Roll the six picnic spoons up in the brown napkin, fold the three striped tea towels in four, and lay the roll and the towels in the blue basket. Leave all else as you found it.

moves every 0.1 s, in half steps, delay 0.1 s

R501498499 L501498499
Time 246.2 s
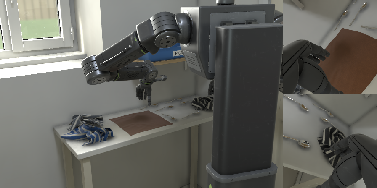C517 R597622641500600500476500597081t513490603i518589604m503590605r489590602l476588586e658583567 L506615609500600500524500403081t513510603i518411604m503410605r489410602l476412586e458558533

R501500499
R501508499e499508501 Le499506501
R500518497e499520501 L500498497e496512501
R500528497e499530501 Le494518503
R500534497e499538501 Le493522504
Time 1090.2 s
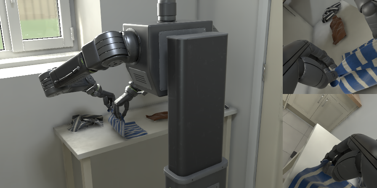C517 R477627586496600499407496463000t513538603i520549606m503548606r489542603l476543592e572586607 L461626616513599510423517439000t514463602i519450606m504452605r489457602l477455592e419569529

R521514508 L524516508503502497500
R521518508 L524520508
R522522506 L524522508503502497500
R522522506501500499500 L525522509
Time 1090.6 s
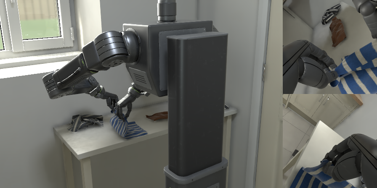C517 R480630588497600498407497463000t513538603i520549606m503548606r490542603l476543592e575585607 L465629618515598511422519440000t514463602i519450606m504452605r489457602l477455592e421571531

R524522508 L525522509503500497500
R522520509 L525522509503500497500
R521520508501500499500 L524522508
R521520508 L522522509501502499500
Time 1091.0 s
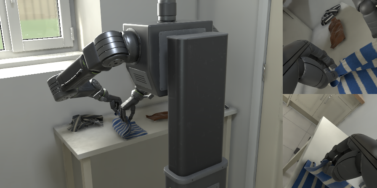C517 R484633589498600499407498463000t513538603i520549606m503548606r490542603l476543592e579585606 L469633620517598513422521441000t514463602i519450606m504452605r489457602l477455592e425574533

R521522508 L522520509501502499500
R521522508500500497500 L524522508503502497500
R521520508 L524522508
R521520508 L524522508503502497500
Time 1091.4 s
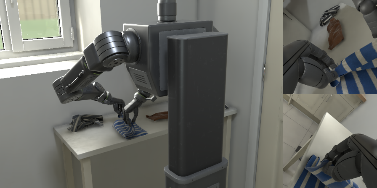C517 R487637591499600499407499463000t513538603i520549606m503548606r490542603l476543592e582585606 L473637622518597513422523442000t514463602i519450606m504452605r489457602l477455592e429577536

R517516506501500499500 L520516506
hold
R504502499 L506502500
hold
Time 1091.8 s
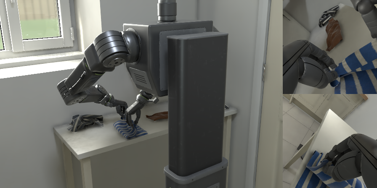C517 R490640592500600500407500463000t513538603i520549606m503548606r490542603l476543592e584585605 L476640623519597514422524443000t514463602i519450606m504452605r489457602l477455592e433579537

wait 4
L497496497
hold
hold
hold
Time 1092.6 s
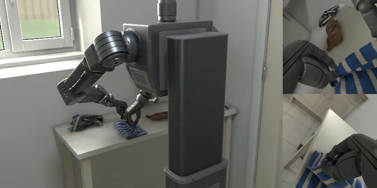C517 R490640592500600500407500463000t513538603i520549606m503548606r490542603l476543592e584585605 L476640623519597514422524443000t514463602i519450606m504452605r489457602l477455592e433579537

R501500499 L501500499
R507504502499500501500 L507504502499500501500
R513510505498500504500 L515510505496500504500
R518514508 L520512506496500507500
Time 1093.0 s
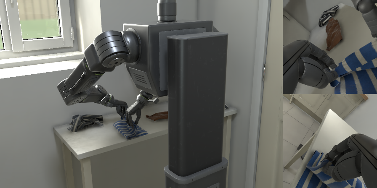C517 R491641593499600499407499463000t513538603i520549606m503548606r490542603l476543592e585584605 L477641624519597513421523442000t514463602i519450606m504452605r489457602l477455592e434579538

R521516508498500504500 L522514506494500508500
R521516508498500504500 L522514506497500508500
R520514506498500504500 L522514506496500507500
R520514506498500504500 L521516508496500507500e523492528
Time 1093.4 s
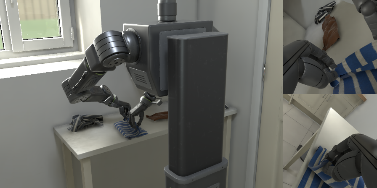C517 R494643594497600498407496463000t513538603i520549606m503548606r490542603l476543592e588584605 L480643625514598511421518442000t514463602i519450606m504452605r489457602l477455592e436579541

R520514506498500504500 L521514508494500508500e526492528
R518516508500500506500 L521514508494500508500e528492526
R518514508 L520514506496500507500
R513510505500500503500 L514510503497500506500
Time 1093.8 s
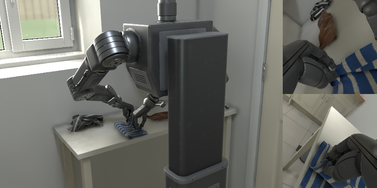C517 R497646596494600497407494463000t513538603i520549606m503548606r490542603l476543592e591583604 L483646627510599507420512441000t514463602i519450606m504452605r489457602l477455592e440578545

hold
hold
hold
hold
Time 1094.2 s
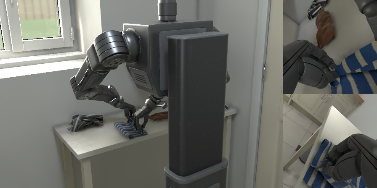C517 R498647596493600497408493463000t513538603i520549606m503548606r490542603l476543592e592583604 L485647627508599506420510441000t514463602i519450606m504452605r489457602l477455592e442577547

hold
hold
R499500496
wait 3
Rt502515493
R500498497t501510496i497489496m501495498r500501499l500501500 L502498496t501490496i498510496m500504498r500499500l500499500
Rt500499500i498496498m501499499r500505500l500505500 Lt500501500i498504499m499500500r500495500l500495500
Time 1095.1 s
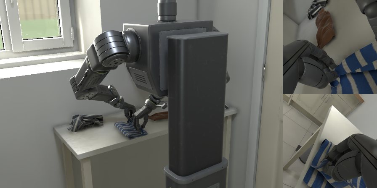C517 R498647596493600497408493463000t513538603i519549606m503548606r490542603l477543592e592583604 L485647627508599506420510441000t514463602i519450606m504452605r489457602l477455592e442577547

R500496497t500491502i499501499m500502500r500509500l500507500 Lt499508502i499500500m500498501r500493500l500494500
Rt500490502m500502500r500507500l500506500 L500496497t499509502m500497501r500494500
Rt500491502i500502500m500503500l500505500 Lt500508502i500499500l500496500
Rt500495500i500502500r500502500l500504500 Li500498500m500498500r500497500l500497500
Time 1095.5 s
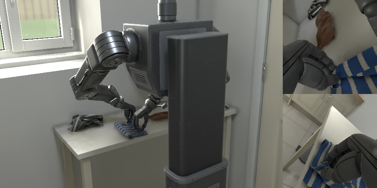C517 R498647596493600497408493463007t512530604i518549605m503550606r490550602l477550592e592583604 L485647627508599506420510441007t512470604i518450606m504450606r489450602l477449592e442577547

Rt500497500i500503500m500503500r500503500l500504500 Lt500503500i500497500m500498500r500497500l500496500
hold
R501498499
Rt500498500i500502500m500502500r500503500l500503500 Lt500501500i500498500m500498500r500499500l500499500
Ri500502500m500502500 Lt500502500i500498500m500497500r500498500l500498500
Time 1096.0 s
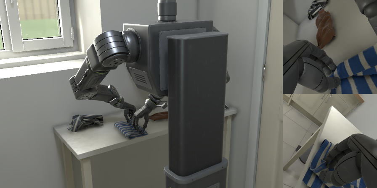C517 R498647596493600497408493463014t512526605i518553605m503553606r490553602l477554592e592583604 L485647627508599506420510441014t512474605i518448606m504448606r489447602l477445592e442577547

R500498497 L501496499r500498500
hold
Rt500498500i500502500m500502500r500502500l500502500 Lt500502500i500498500m500498500r500498500l500498500
R500498497t500497500i500503500m500503500 Lt500503500i500497500m500498500r500497500l500497500
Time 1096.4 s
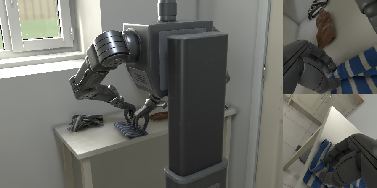C517 R498647596493600497408493463018t512524605i518554605m503555606r489555602l477557592e592583604 L485646627508599506420510441018t512476605i518446606m503445606r489445602l477443592e442577547

Rr500502500
hold
Rt500498500i500502500m500502500r500502500l500502500 Lt500502500i500498500m500498500r500499500l500499500
R499496499t500498500i500502500r500502500l500503500 Lt500502500i500498500m500497500r500498500l500498500
Rr500502500 L500496497
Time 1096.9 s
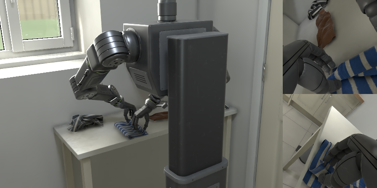C517 R498647596493600497408493463025t512521605i518558605m503558606r489558602l477560592e592583604 L485646627508599506420510441024t512479605i518442606m503442606r489442602l477440592e442577547

hold
R501498499t501498500i500502500m500502500r500502500l500502500 Lt500502500i500498500m500499500r500498500l500498500
Rt501497500i500503500m500503500r500503500l500503500 L502498496501502499500t500503500i500497500m500498500r500497500l500497500
Rr500502500l500502500
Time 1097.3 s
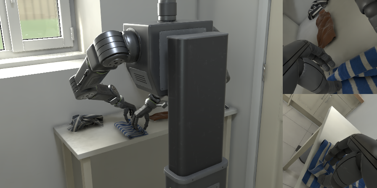C517 R498646596493600497408493463028t512519605i518560605m503560606r489561602l477562592e592583604 L485646627508599506420510441028t512481605i518440606m503440606r489440602l477438592e442577547

R500498497 Lr500499500
Rt500498500i500502500m500502500r500502500l500502500 Lt501502500i500499500m500498500r500499500l500499500
Rt500497500m500502500 L500496497t501503500i500498500m500497500r500498500l500498500
R500498497r500502500l500502500
hold
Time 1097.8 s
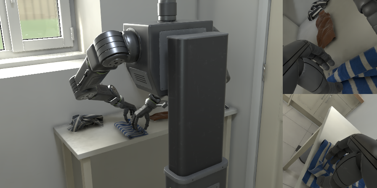C517 R498646596493600497408493463034t513516605i518563605m503563606r489563602l477565592e592583604 L485646627509599506419511442034t513484605i518437606m503437606r489437602l476435592e442577547

Rt500498500i500502500m500502500r500502500l500502500 Lt500502500i500498500m500499500r500498500l500498500
Rt500498500i500503500m500503500r500503500l500503500 Lt500502500i500497500m500498500r500497500l500497500
R500498497t500498500
hold
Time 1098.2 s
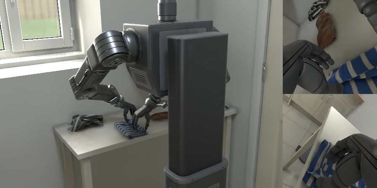C517 R498646596493600497408493463039t513514605i518565605m503565606r489565602l477567592e593583604 L485646627509599506419511442039t513486605i518435606m503435606r489435602l476433592e442577547

Rt500498500i499502500m500502500r500502500l500502500 Lt500502500i500499500m500498500r500498500l501498500
R501498499t500497500i499502500r500502500 L500496497t500503500i500498500m500497500r500498500l501498500
R501496499i500502500 Ll500498500
hold
hold
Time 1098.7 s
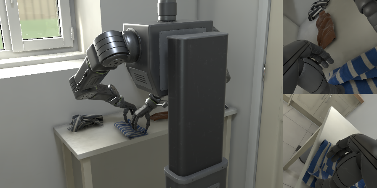C517 R499646596493600497408493463045t512510605i518568605m503568606r489568602l476570592e593582604 L485646627509599506419511442045t513490605i518432606m503431606r489432602l477429592e442577547

hold
R487496493505498487500t500502500i500498500m500498500r500498500l500498500 L492496491504500493500t500498500i500502500m500502500r500502500l500502500
R476494487509496478500t500506500i500497500m500498499r500496500l500496500 L485492484510500485500t500494499m500502499r500504500l500505500
R467492482514496468500t500503500i500498500m500497500r500498500l500498500 L478490480515498481500t500497500m500503500r500502500l500501500
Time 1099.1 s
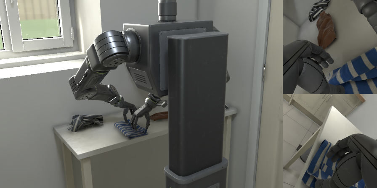C517 R498646596497600498408496462044t513511605i518567605m503567606r489568602l477569592e592582604 L485645627511599508419513442044t513489605i518433606m503432606r489432602l477431592e441577546

R462492481515496466500t500502500i500499500r500495500l500495500 L475490479516498479500t500498500i500502500m500502500r500505500l500504500
R464492482517498465500t501508499i500495500m500496500r500494500l500494500 L475492479515498478500t500492499i499506499m500503499
R468492484515498466500t500504500m500495500r500496500l500496500 L476492481515500478500t500496500i500505500m500505500r500504500
R475494488514498471500t500501500i500499500m500499500r500497500l500498500 L485496484513500482500t500496500i500503500m500502500l500503500
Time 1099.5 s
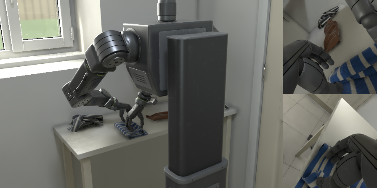C517 R492644593516598507410518461034t513517604i518564605m503563605r489562602l476563592e580585606 L481644624523596517423528443034t513483604i518437605m503435605r489437602l477435592e437582539

R485498492509498478500t500505499i500497499m500497499r500496500l500496500 L492500488510500488500t501492499i500505500m500504500
R496506498t499500500i500499500m500499500r500501500l500501500 L502506496t500501500i500501500m500501500
R506512503t500505499i500496499m500497499r500496500l500496500 L507510502m500502500
R513516505t500498500i500500501m500500501r500502500l500502500 L514510506
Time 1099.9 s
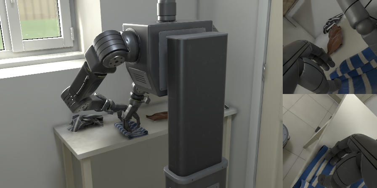C517 R490645593528595512413531461028t513520604i518561605m503561605r489560602l476561592e570586607 L480644623530593522425537445026t513479604i518441605m503439605r489439602l477437592e437586534

R515516505 L515510508
R518510508t500497501 L518506508500500500500
R522504509 L520504509
R527500513m500500499 L522500509
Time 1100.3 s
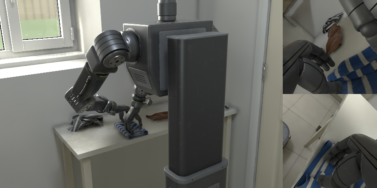C517 R493647594528595512413531461030t513518604i518561606m503561606r489561602l476562592e572586606 L483646624530593522425537445030t513482604i518440605m503440605r489439602l477437592e440587536

R528500512 L522500509
R528500512 L524498511
R528500512 L524498511
R527498513 L522498512
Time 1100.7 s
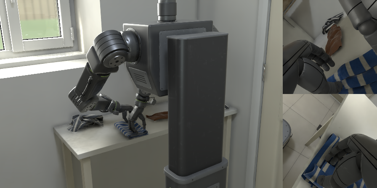C517 R497647597528595512413531461030t513518605i518561606m503561605r489561602l476562592e576585607 L486646626530593522425537445030t513482604i518440605m503440605r489439602l477437592e443587538

R527498513 L524498511
R528498512 L522500512
R528500512 L524500511
R528500512 L524498511
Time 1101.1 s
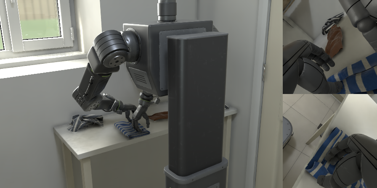C517 R502647599528595512413531461030t513518605i518561606m503561605r489561602l476562592e581583608 L490646629530593522425537445030t513482604i518440605m503440605r489439602l477437592e447587541

R527500511 L522498509e518492519
R527500511 L522498509e518492519
R527500511 L521498510e521494519
R528500512 L524498511e524496516
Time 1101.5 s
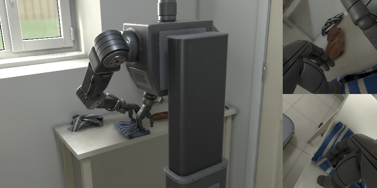C517 R507647602528595512413531461030t513518605i518561606m503561605r489561602l476562592e585581608 L494646631530593522425537445030t513482604i518440605m503440605r489439602l477437592e450586543

R528498512 L521498510e525496518
R527498513 L524498511e525494518
R525498512 L521500508e522492518
L515498505e515494513
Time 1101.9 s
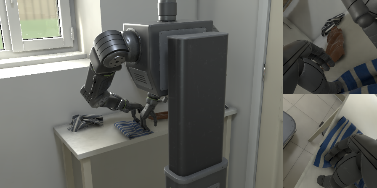C517 R512647604528595512413531461030t513518605i518561606m503561605r489561602l476562592e589579608 L498647634530593522425537445030t513482604i518440605m503440605r489439602l477437592e453585546

R508500503 L507498502e508496509
hold
hold
R500498497
R500496497 L499496496
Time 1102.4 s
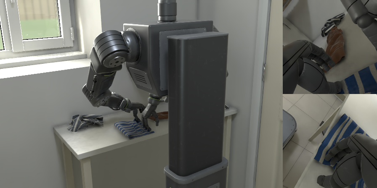C517 R513648605528595512413531461030t513518605i518561606m503561605r489561602l476562592e591578608 L500647634530593522425537445030t513482604i518440605m503440605r489439602l477437592e455584548

R499486499 L494486497
R496476498501500499500 L489474497
R493470498 L485466495501500499500
R492468497 L480464494
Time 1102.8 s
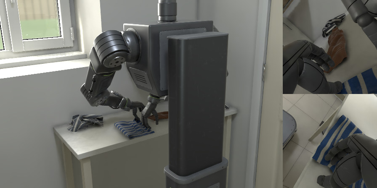C517 R513645605528595513413531461030t513518605i518561606m503561605r489561602l476562592e591578608 L499644634530593522425537445030t513482604i518440605m503440605r489439602l477437592e453584547

R490472498 L475464491500500500500
R486478497 L469468488499498501500
R482486498 L459472483496496504500
R477492497 L452476479496496504500
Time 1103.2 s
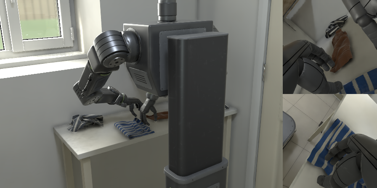C517 R511641605529595513413531461030t513518605i518561606m503561605r489561602l476562592e590577610 L494639633529593522425537445030t513482604i518440605m503440605r489439602l477437592e446582545

R473496495e474502508 L447478476496496507500
R472498494 L444480473494496505500
R470500495 L441480476494494505500e450472482
R472500496 L441480476494494505500e452472482
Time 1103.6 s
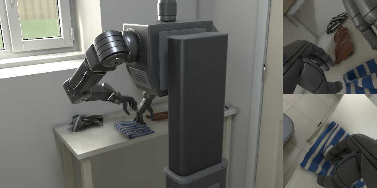C517 R507640605529595513413532461030t513518605i518561606m503561605r489561602l476562592e586577611 L485635629525595520426532441030t513482604i518440605m503440605r489439602l477437592e437579541

R472500496 L441480476494494508500
R473500495 L443480474494496508500
R473500495501500501500 L443480474494496508500
R472500494 L443482474494496505500
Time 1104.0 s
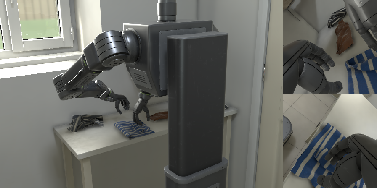C517 R502641605529595513413532461030t513518605i518561606m503561605r489561602l476562592e582579611 L475632625520596517426527438030t513482604i518440605m503440605r489439602l477437592e429574538

R472500496 L443482474494494505500
R473500495 L445482477494496505500
R480500497 L462486483
L482492490497498503500
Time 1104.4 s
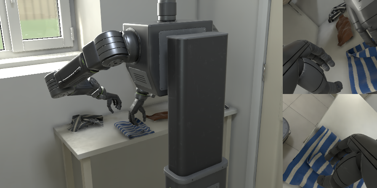C517 R497641604528595513413531461030t513518605i518561606m503561605r489561602l476562592e577580611 L465629621517598515427522435030t513482604i518440605m503440605r489439602l477437592e423571533

hold
hold
hold
L501498499
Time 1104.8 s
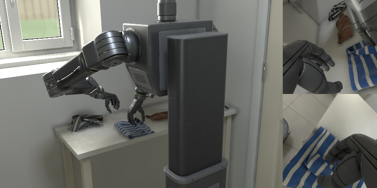C517 R496641604528595513413531461030t513518605i518561606m503561605r489561602l476562592e576580611 L463629621516598514428521434030t513482604i518440605m503440605r489439602l477437592e421570532

hold
R501500499
R503500500
hold
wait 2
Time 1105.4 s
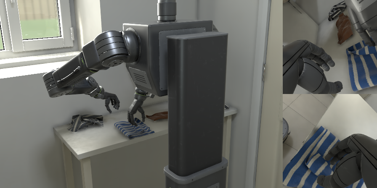C517 R496641604528595513413531461030t513518605i518561606m503561605r489561602l476562592e576580611 L463629621516598514428521434030t513482604i518440605m503440605r489439602l477437592e421570532

R504504496
R507510496
R509516495
R509518495
R509518495
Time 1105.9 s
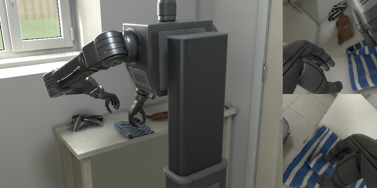C517 R497643604528595513413531461030t513518605i518561606m503561605r489561602l476562592e577581610 L463629621516598514428521434030t513482604i518440605m503440605r489439602l477437592e421570532

R509516495
R509516495
R509516495
R507512496
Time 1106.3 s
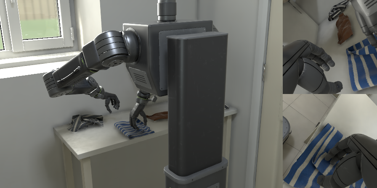C517 R499646603528595513413531461030t513518605i518561606m503561605r489561602l476562592e578582609 L463629621516598514428521434030t513482604i518440605m503440605r489439602l477437592e421570532

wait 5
R501500499
hold
R501502499
hold
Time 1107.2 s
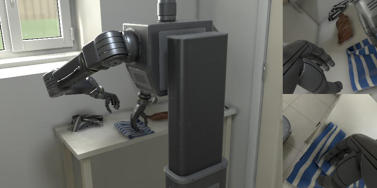C517 R499647603528595513413531461030t513518605i518561606m503561605r489561602l476562592e578582609 L463629621516598514428521434030t513482604i518440605m503440605r489439602l477437592e421570532

R501502499
R507500502
R513502505
R515500508
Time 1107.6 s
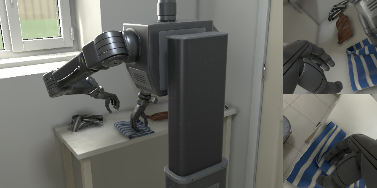C517 R500648603528595513413531461030t513518605i518561606m503561605r489561602l476562592e579582609 L463629621516598514428521434030t513482604i518440605m503440605r489439602l477437592e421570532

R517502506
R518502508499500499500
R518502508
R518502508i500499499
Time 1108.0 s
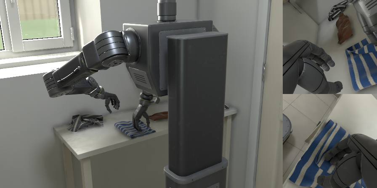C517 R502648605528595513413531461030t513518605i518561606m503561605r489561602l476562592e581581609 L463629621516598514428521434030t513482604i518440605m503440605r489439602l477437592e421570532

R517500506500500500500
R517498506
R515496508
R515496508i500501500
